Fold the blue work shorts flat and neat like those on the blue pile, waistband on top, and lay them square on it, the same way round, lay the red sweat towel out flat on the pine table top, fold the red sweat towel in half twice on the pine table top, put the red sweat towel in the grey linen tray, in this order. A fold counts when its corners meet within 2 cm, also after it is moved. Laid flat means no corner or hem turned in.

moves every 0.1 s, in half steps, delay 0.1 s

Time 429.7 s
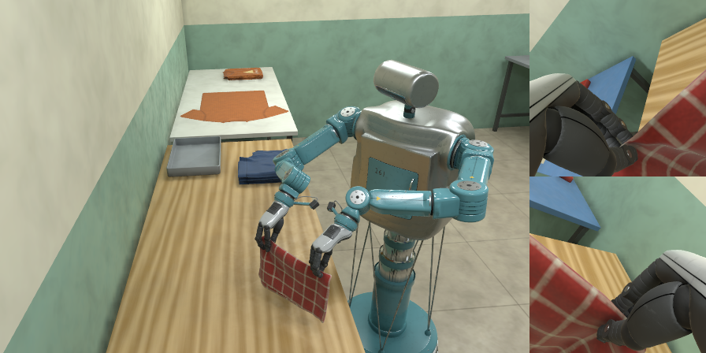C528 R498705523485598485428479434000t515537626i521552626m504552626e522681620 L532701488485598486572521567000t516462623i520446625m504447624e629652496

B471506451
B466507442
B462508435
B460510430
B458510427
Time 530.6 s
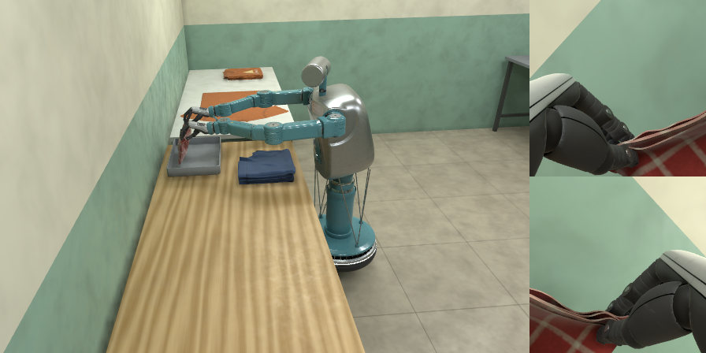C528 R388714815428569495431428495001t514536626i520551626m505552626e498699862 L393715761428569494569572504000t514463626i521448626m504448626e508697729

R480522498500500502500 L480522500500500502500
R484522500 L484522500
R488522500 L488522500
R492520498 L492522498
R496518500 L496518498
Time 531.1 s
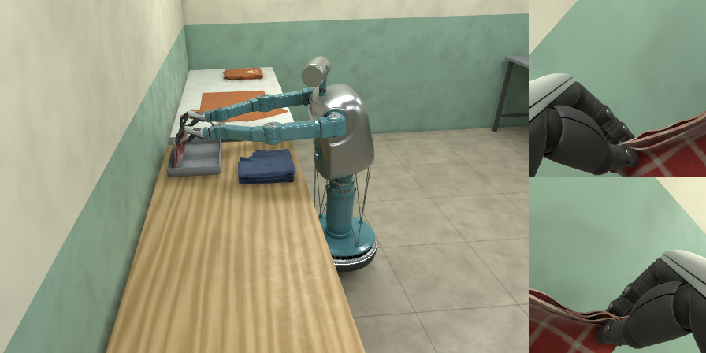C528 R384721815427568495432427495001t514536626i520551626m505552626e499702854 L388721761427569495568573504000t514463626i521448626m504448626e507701738

R502518500 L502518500
R506518500 L506518500
R510518500500500498500 L510518500500500498500
R514518502500500496500e498502524 L514516502500500496500
R518518502500500496500e500500528 L518518500500500496500
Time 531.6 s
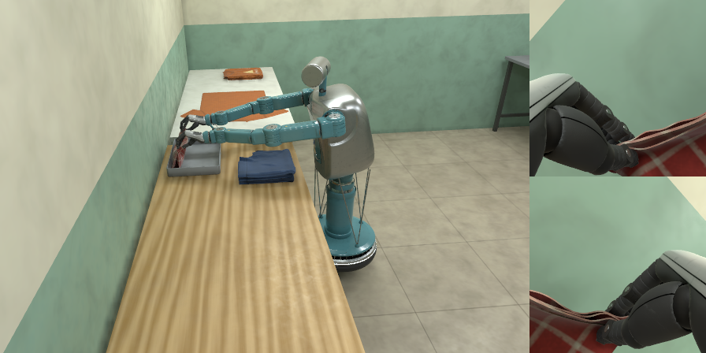C528 R385726814428569494431428495001t514536626i520551626m505552626e499704857 L389726761428569495569572504000t514463626i521448626m504448626e508703735

R520518502500500496500 L522520500500500496500
R524524500500500494500 L524524500500500494500
R524526502500500494500 L524524502500500494500e504502470
R524526504500500494500 L524524502500500494500e504500474
R524526502502500492500 L524524502502500492500
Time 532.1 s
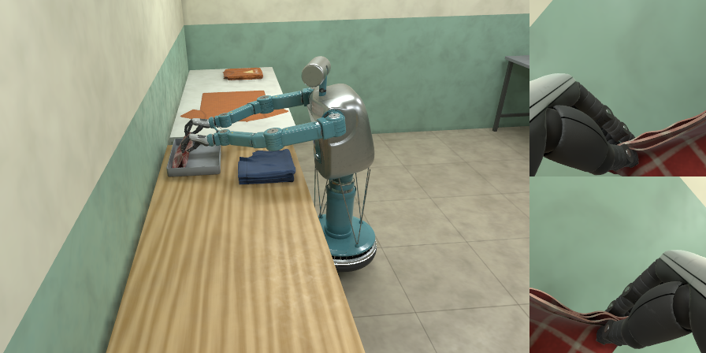C528 R391732815431572495428431495001t514536626i520551626m505552626e499706865 L395732761431572495572569505000t514464626i521448626m504448626e509705727

R522524500502500492500 L522524502502500492500
R518522500500500494500 L518522500500500494500
R510512502 L510514500
hold
R500500500
